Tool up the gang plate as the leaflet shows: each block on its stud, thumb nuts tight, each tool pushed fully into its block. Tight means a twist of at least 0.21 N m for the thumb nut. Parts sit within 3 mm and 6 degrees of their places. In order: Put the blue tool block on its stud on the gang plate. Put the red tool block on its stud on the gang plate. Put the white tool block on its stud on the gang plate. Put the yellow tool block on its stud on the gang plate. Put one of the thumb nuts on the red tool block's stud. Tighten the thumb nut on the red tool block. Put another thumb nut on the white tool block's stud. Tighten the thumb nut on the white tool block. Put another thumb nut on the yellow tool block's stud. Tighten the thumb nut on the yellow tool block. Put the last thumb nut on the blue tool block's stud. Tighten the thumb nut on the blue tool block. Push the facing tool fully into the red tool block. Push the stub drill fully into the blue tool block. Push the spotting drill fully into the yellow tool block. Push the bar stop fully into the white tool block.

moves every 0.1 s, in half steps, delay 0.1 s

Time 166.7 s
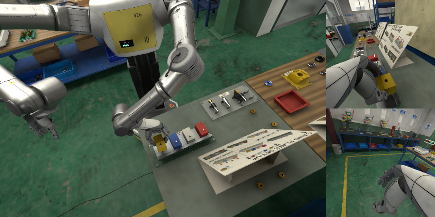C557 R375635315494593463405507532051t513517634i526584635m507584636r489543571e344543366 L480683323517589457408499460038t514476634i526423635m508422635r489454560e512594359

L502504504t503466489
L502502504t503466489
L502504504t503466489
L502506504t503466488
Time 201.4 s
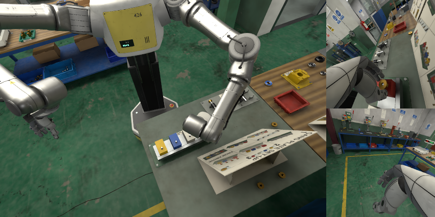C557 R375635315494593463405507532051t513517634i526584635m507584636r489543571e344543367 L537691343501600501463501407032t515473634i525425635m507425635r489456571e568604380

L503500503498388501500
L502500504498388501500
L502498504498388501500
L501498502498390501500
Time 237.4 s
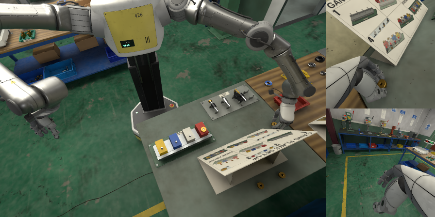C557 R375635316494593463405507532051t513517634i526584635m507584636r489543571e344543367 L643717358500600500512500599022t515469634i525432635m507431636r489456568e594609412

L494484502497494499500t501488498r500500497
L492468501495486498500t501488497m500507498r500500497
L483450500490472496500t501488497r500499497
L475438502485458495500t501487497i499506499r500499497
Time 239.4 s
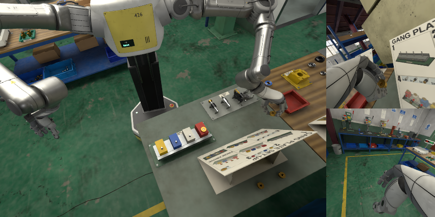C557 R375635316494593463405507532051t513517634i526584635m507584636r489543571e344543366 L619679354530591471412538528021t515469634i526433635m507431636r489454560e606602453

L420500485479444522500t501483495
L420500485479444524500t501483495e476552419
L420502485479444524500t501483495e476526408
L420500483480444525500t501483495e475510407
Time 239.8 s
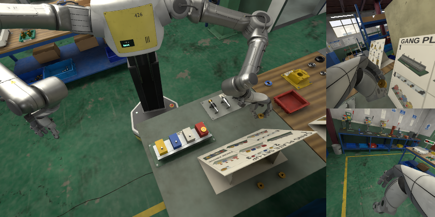C557 R375635316494593463405507532051t513517634i526584635m507584636r489543571e344543366 L604679351528590467404524483021t515469634i526433635m507431636r489454560e603615441

L422500482482446525500t501483495e472504410
L422498484483446526500t501483495e472496416
L422498484483446528500t501483495e470496421
L422498484484444530500t501483495e471494430
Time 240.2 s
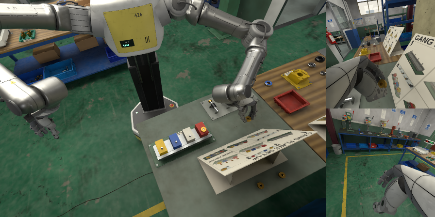C557 R375635315494593463405507532051t513517634i526584635m507584636r489543571e344543366 L588679348526590465417502444021t515469634i526433635m507431636r489454560e598616424

L422498484484444530500t501483495e474486435
L423498486484446530500t501483495e474486441
L423496486484446530500t501483495e479484453
L425498485487446531500t501483495e480480456
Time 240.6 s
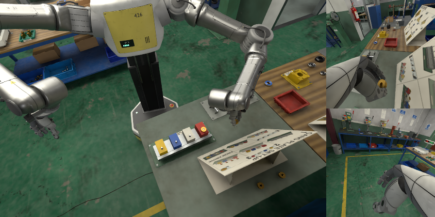C557 R375635315494593463405507532051t513517634i526584635m507584636r489543571e344543366 L572679345522590463448479417021t515469634i526433635m507431636r489454560e593614412

L427498485489446532500t501483495e482478460
L427500485496446532500t501483495e477488460
L428502482501446530500t501483495e473500459
L428504482505444528500t501483495e469516461
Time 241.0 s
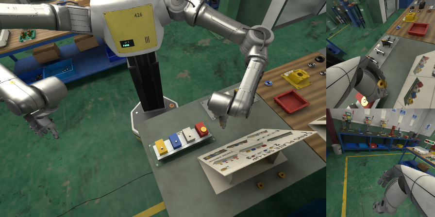C557 R375635316494593463405507532051t513517634i526584635m507584636r489543571e344543367 L557680342517592466490467406021t515469634i526433635m507431636r489454560e589611404

L428504482510442524500t501483495
L425504481511442521500t501483495
L425506481513440521500t501483495
L426506483512440519500t501483495
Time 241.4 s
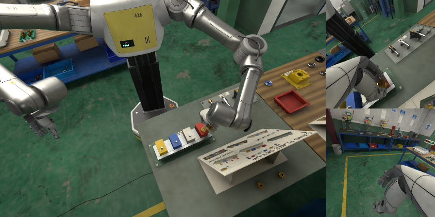C557 R375635315494593463405507532051t513517634i526584635m507584636r489543571e344543367 L542681339514597480535476410021t515469634i526433635m507431636r489454560e582616397

L426506483512440519500t501483495
L429506484510440520500t501483495
L433508484509442518500t501483495
L439508484509448516500t501483495
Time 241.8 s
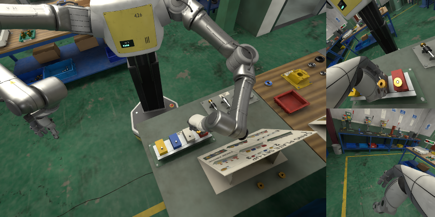C557 R375635315494593463405507532051t513517634i526584635m507584636r489543571e344543367 L527683336507600494573491432021t515469634i526433635m507431636r489454560e576624394

L452514489507460512500t501483495
L469516493504476509500t501483495
L484514498500488506500t501483495
L494508500t502483495
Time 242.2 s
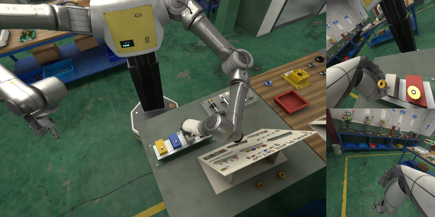C557 R375635315494593463405507532051t513517634i526584635m507584636r489543571e344543367 L518686334501600501588500453021t515469634i526433635m507431636r489454560e573631395

Lt502483495
Lt502483495
Lt502483495
Lt502483495
Lt502483495
L501498502t502483495
Lt502483495
Lt502483495
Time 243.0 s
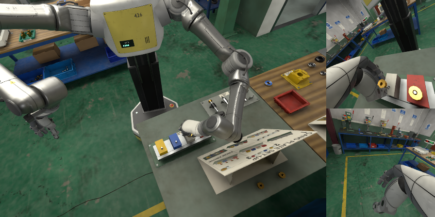C557 R375635315494593463405507532051t513517634i526584635m507584636r489543571e344543367 L518687334500600500588500453021t515469634i526433635m507431636r489454560e573631395

Lt502483495
Lt502483495
L501500502t502483495
Lt502483495
L502500504t502483495
L502498504t502483495
Lt502483495
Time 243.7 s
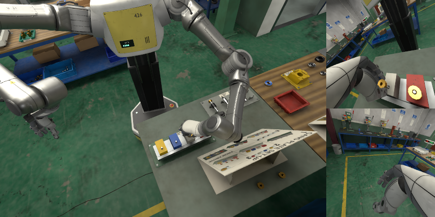C557 R375635315494593463405507532051t513517634i526584635m507584636r489543571e344543367 L518688334500600500588500453021t515469634i526433635m507431636r489454560e573632395

Lt502483495
L502500504t502483495m499510496
L502502506t502483496
L502504506499500498500t502483496
L502504506t502483495
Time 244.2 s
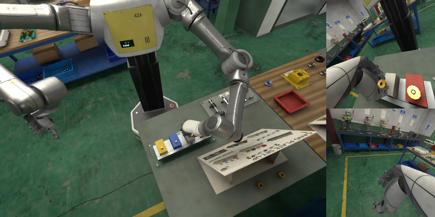C557 R375635315494593463405507532051t513517634i526584635m507584636r489543571e344543367 L518688335500600500588500453021t515469634i526433635m507431636r489454560e573632395

L502504506t502483495
L502504504t502483495
L502504504t502483495
L501504502t502483495
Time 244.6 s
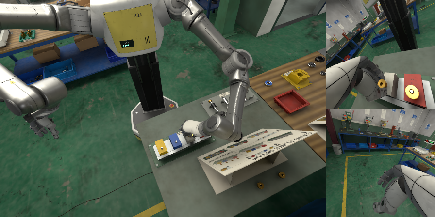C557 R375635315494593463405507532051t513517634i526584635m507584636r489543571e344543367 L519690335501600500588499453021t515469634i526433635m507431636r489454560e574632396

L501506502t502483495
L501508502t502483495
L501508502t502483495
L501506502t502483495
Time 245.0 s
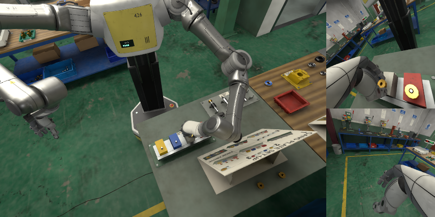C557 R375635315494593463405507532051t513517634i526584635m507584636r489543571e344543367 L519692335500600500588500453021t515469634i526433635m507431636r489454560e573633396

L501504502t502483495
Lt501483495
Lt501483495
Lt501483495
Lt501486496i499507498m500509497
Lt500494499i499503499m500504499
Lt500501500i500499500m499500500
Lm500499500
Li500499500
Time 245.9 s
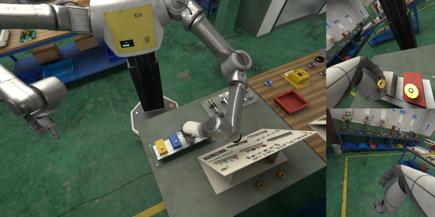C557 R375635316494593463405507532051t513517634i526584635m507584636r489543571e344543367 L519692335500600500588500453024t515470634i526431636m506429636r489454560e573633396

Lt500501500m500499500
Lt500502500i500498500m500498500
Lt499505500i500494500m500494499r500501502
Lt499504500i500493500m500495499r500501506
Lt500502500i500496500m500498499r500503507
Lr500502507
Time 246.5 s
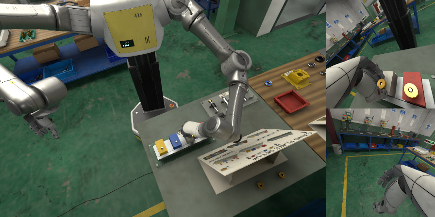C557 R375635315494593463405507532051t513517634i526584635m507584636r489543571e344543367 L519692335501600500588499453034t514474634i526425636m507424636r489455563e573633396

Lt500499500i500501500r500501505
L500492504
L500484504r500500502
L499472503498498501500
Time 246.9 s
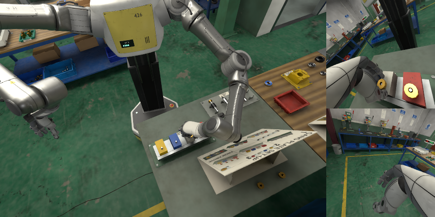C557 R375635315494593463405507532051t513517634i526584635m507584636r489543571e344543367 L519692335501600500588499453033t514474634i526425636m507424635r489456570e573633396

L499462503498496501500t500501500i500499500
L499466507494484502500t499504500i500496500m500496500
L496476512488470503500t499508500i500492500m500493500
L497492519482456503500t499509500i500491500m500491500
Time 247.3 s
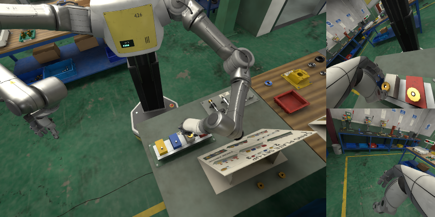C557 R375635315494593463405507532051t513517634i526584635m507584636r489543571e344543367 L519685335500600498591499458035t514475634i526423636m507424635r489457571e576631398

L495502519477448503500
L493508520475444502500e539520579
L492508518475442502500e534518577
L492508518475444502500
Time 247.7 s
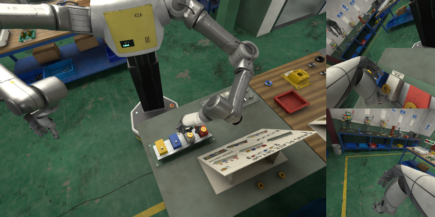C557 R375635316494593463405507532051t513517634i526584635m507584636r489543571e344543367 L518685338503599483600496493053t513484634i526415636m507415635r489457571e586633413

L492508516477448501500
L493504514481460501500
L496502510486472502500
L498502505492486501500
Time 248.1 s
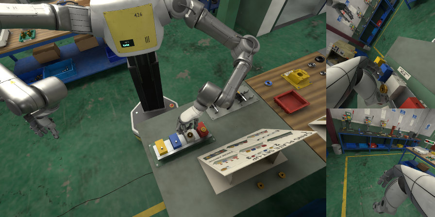C557 R375635316494593463405507532051t513517634i526584635m507584636r489543571e344543366 L516687340511595470595498530053t513484634i526415636m507415635r489457571e591634424

hold
hold
hold
hold
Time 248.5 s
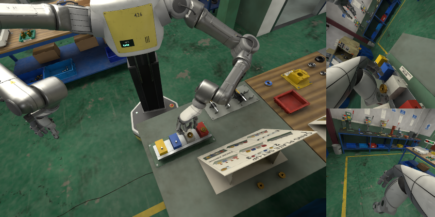C557 R375635315494593463405507532051t513517634i526584635m507584636r489543571e344543366 L516687341513594468593500536053t513484634i526415636m507415635r489457571e591635426

L500504504
L500512504
L499524503
L499532503
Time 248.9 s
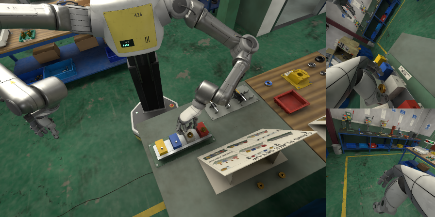C557 R375635316494593463405507532051t513517634i526584635m507584636r489543571e344543366 L516689341513594468593500536053t513484634i526415636m507415635r489457571e591635427

L499536503
L501536502
L499528503
L499518503500500500500
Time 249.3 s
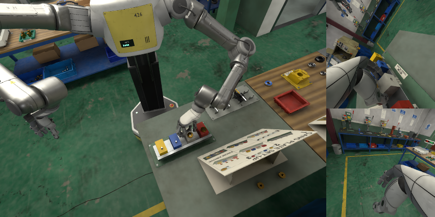C557 R375635315494593463405507532051t513517634i526584635m507584636r489543571e344543366 L516697341513594468593500536053t513484634i526415636m507415635r489457571e589639428

hold
hold
Lt501496500i500502500m500502500
Lt501493500i500505500m500505500
Li500506500
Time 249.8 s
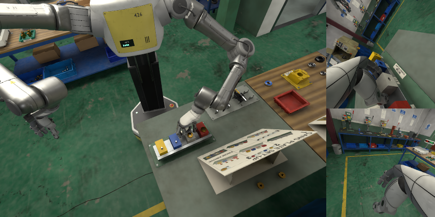C557 R375635315494593463405507532051t513517634i526584635m507584636r489543571e344543366 L516699341513594468593500536052t513483634i526415636m507415635r489457571e589641428

Lt501495500i500506500m500505500
Lt500501500i500506500m500505500
Li500501500m500505500
Lt501491498i499505499m500503499r500500499
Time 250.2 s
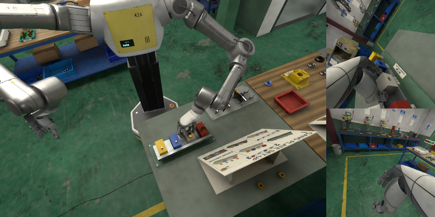C557 R375635315494593463405507532051t513517634i526584635m507584636r489543571e344543366 L516699341513594468593500536042t514479634i526421636m507421635r489457571e589641428

Lt502481496i499507498m500505498r500500497
Lt502474494i498511498m500509497
Lt502476494i499511497r500500497
L499498503t502476494i499513497m499510497r500500497
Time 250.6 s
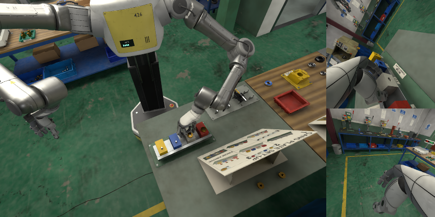C557 R375635315494593463405507532051t513517634i526584635m507584636r489543571e344543366 L516699341513594468593500536039t514477634i526422635m507421635r489457569e589641428

Lt502477494r500500497
Lt502477494r500500497
Lt502477494r500499497
L499498503500498500500t502477494r500499497
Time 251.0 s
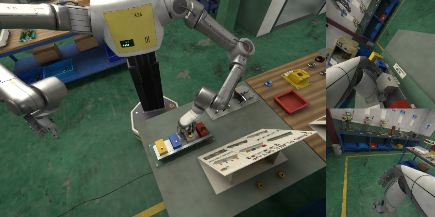C557 R375635315494593463405507532051t513517634i526584635m507584636r489543571e344543366 L516699341513594468593500536039t514476634i526422635m506421635r489457565e589641428

L498498501500496500500t502477494r500499497
L496498502500494500500t502477494r500499498
Lt502477494
L498498501500498500500t502477494r500498499
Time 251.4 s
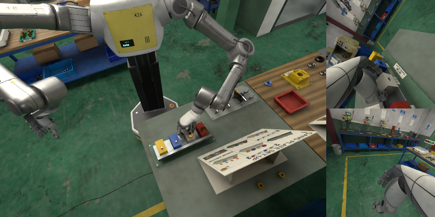C557 R375635316494593463405507532051t513517634i526584635m507584636r489543571e344543366 L516699341513594469592500539039t514476634i526422635m506421635r489455561e589641428

Lt502477494
Lt502477494
Lt501477494
Lt501482496i499509498m500508498
Lt500494499i500503499m500503499
Lt500501500i500499500m500499500
hold
Li500499500m500499500
Lt500501500i500499500m500499500
Lt500502500i500497500m500497500
Lt499504500i500496500m500496500
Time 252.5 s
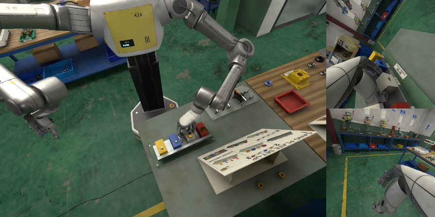C557 R375635315494593463405507532051t513517634i526584635m507584636r489543571e344543366 L516699341514594469592500540044t514479634i526419635m507419635r489453560e588641428

Lm500498500
Lm500499500r500502505
hold
Li499500500r500501506
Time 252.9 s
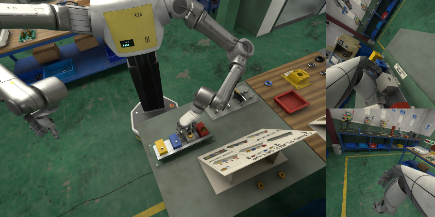C557 R375635315494593463405507532051t513517634i526584635m507584636r489543571e344543366 L516699341514594469592500540050t513483634i526416635m507416635r489455563e588641428

L499492503r500501506
L499482503r500501505
L499468503r500501504
L501456502500502500500t500498500i500502500m500502500
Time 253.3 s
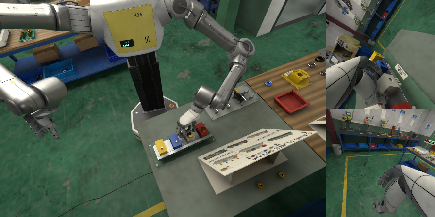C557 R375635315494593463405507532051t513517634i526584635m507584636r489543571e344543366 L516696341514594469592500540050t513483634i525416635m507416635r489456570e589641428

L502454499503508501500t501495500i500505500m500505500
L503458497507518501500t501495500
L506472493513532501500t501495500i500505500m500505500
L507482491518542501500t500499500i500501500m500501500
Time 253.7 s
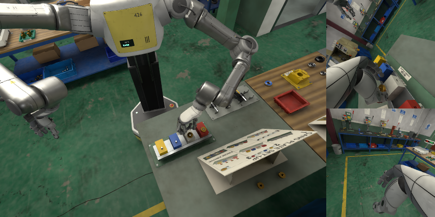C557 R375635316494593463405507532051t513517634i526584635m507584636r489543571e344543366 L516688340510595471595499531042t514478634i525421635m507421635r489456571e590636426

L507486486520550502500t500494499i500503500m500503499r500500499
L507488486520554502500t500499500i500501500m500501500r499500500
L505492487522554500500t500497500i500502500m500502500r499500500
L505494487522554500500t501490498i500505499m500505499r500500498
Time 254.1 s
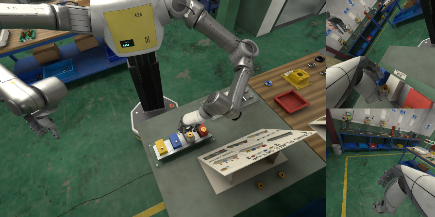C557 R375635315494593463405507532051t513517634i526584635m507584636r489543571e344543366 L518685338500599483600499494035t514475634i525423635m507424635r489456571e587634416

L504496488521550498500t500501500i501500500m500499500r501500500
L504496488519546494500t499503500i500499500
L503498490515534494500t499506501m500497501
L500498496509522494500
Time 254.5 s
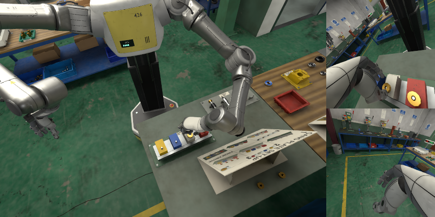C557 R375635315494593463405507532051t513517634i526584635m507584636r489543571e344543366 L519685335498600497591501460034t515474634i526424635m507423635r490456571e578631401

hold
L501498502501504497500
hold
L501500502500500500500
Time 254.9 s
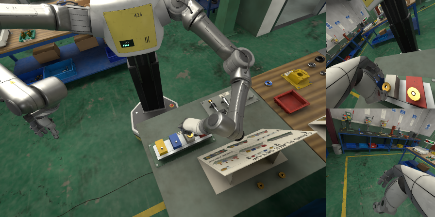C557 R375635316494593463405507532051t513517634i526584635m507584636r489543571e344543367 L519685335500600500588500453036t514476634i525424635m507423635r490456571e575630396

hold
hold
hold
L500504504
L500512504
